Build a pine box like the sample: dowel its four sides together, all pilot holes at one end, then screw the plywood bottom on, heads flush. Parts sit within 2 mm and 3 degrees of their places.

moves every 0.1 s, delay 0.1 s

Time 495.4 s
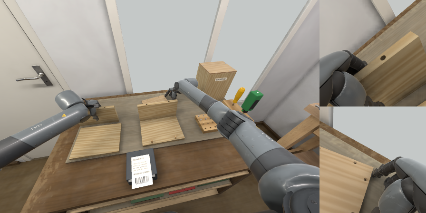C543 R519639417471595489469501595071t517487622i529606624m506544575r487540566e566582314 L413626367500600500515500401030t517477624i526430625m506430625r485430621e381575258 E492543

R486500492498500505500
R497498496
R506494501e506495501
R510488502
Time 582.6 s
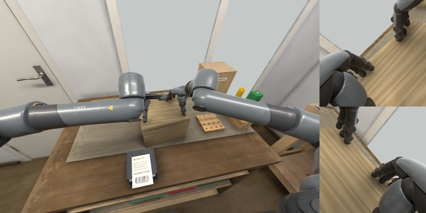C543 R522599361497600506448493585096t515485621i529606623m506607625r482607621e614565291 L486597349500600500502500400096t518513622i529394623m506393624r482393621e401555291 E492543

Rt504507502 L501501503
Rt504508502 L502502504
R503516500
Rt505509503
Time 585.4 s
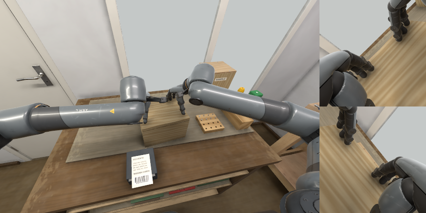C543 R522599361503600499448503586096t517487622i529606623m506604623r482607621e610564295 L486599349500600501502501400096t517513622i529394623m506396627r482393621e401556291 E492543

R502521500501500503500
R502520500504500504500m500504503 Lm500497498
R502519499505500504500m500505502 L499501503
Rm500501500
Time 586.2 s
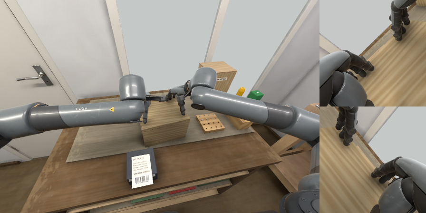C543 R522600361499600505448496586096t517487622i529605623m506607624r482606621e612565292 L486599349500600500502500400096t517513622i529394623m506393624r482393621e401556290 E492543

L499499499
Rt500504501 L499500500
hold
hold
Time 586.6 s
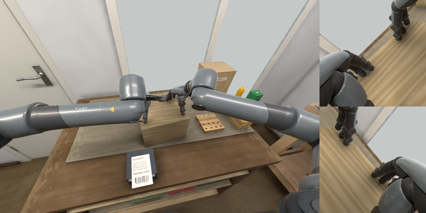C543 R522600361498600505448494585096t517488622i529605623m506606624r482606621e613565291 L486599349500600500502500400096t517513622i529394623m506393624r482393621e401556290 E492543

hold
hold
Rt500504501
hold
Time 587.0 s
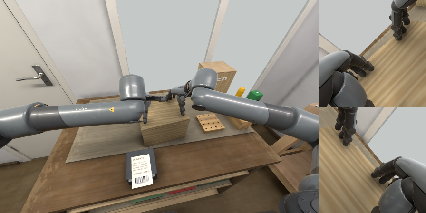C543 R522600361498600505448494585096t517488622i529605623m506606624r482606621e613565291 L486599349500600500502500400096t517513622i529394623m506393624r482393621e401556290 E492543

Rt500505501
hold
hold
Rt500506501
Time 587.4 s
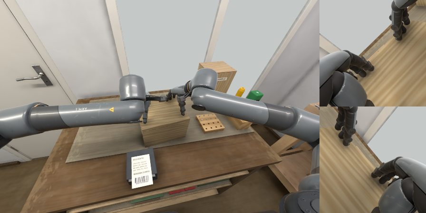C543 R522600361498600505448495586096t517488622i529605623m506606624r482606621e613565291 L486599349500600500502500400096t517513622i529394623m506393624r482393621e401556290 E492543

hold
hold
hold
Rt500504500
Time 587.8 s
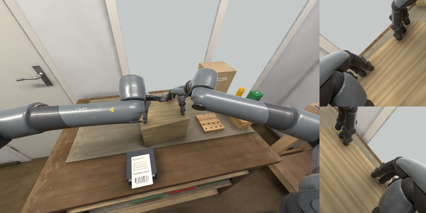C543 R522599361499600505448495585096t517489622i529605623m506606624r482606621e613565291 L486599349500600500502500400096t517513622i529394623m506393624r482393621e401556290 E492543

hold
hold
Rt500504501
hold
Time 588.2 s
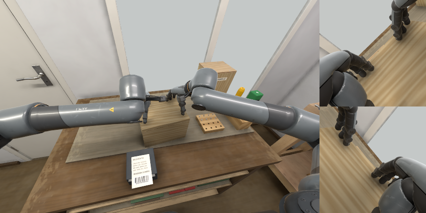C543 R522599361499600505448495585096t517489621i529605623m506606624r482606621e613565291 L486599349500600500502500400096t517513622i529394623m506393624r482393621e401556290 E492543

hold
hold
hold
hold
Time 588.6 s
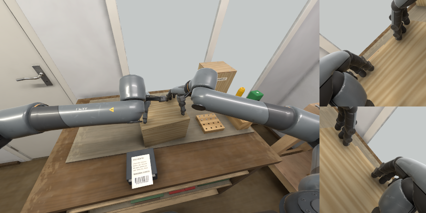C543 R522600361498600505448495586096t517488621i529605623m506606624r482606621e613565291 L486599349500600500502500400096t517513622i529394623m506393624r482393621e401556290 E492543

hold
Rt501504501
hold
hold
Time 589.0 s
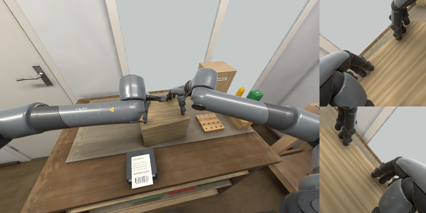C543 R522600361498600505448495585096t517489622i529605623m506606624r482606621e613565291 L486599349500600500502500400096t517513622i529394623m506393624r482393621e401556290 E492543

hold
hold
hold
hold
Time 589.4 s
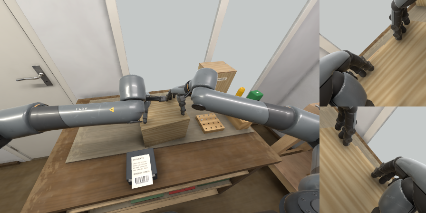C543 R522599361498600505448495585096t517489622i529605623m506606624r482606621e613565291 L486599349500600500502500400096t517513622i529394623m506393624r482393621e401556290 E492543

hold
hold
R500500501
R500496500
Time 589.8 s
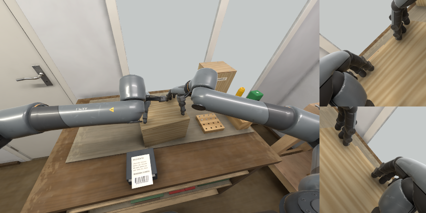C543 R522600361498600505448495585096t517489622i529605623m506606624r482606621e613565291 L486599349500600500502500400096t517513622i529394623m506393624r482393621e401556290 E492543

R499493500
R499493500t500499500
Rt499497500
Rt499496500
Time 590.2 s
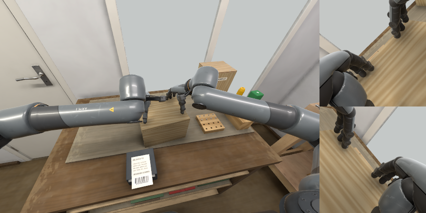C543 R522597361498600506448494585096t518492622i529605623m506606624r482606621e613564291 L486599349500600500502500400096t517513622i529394623m506393624r482393621e401556290 E492543

hold
R500500500t500499500
hold
hold
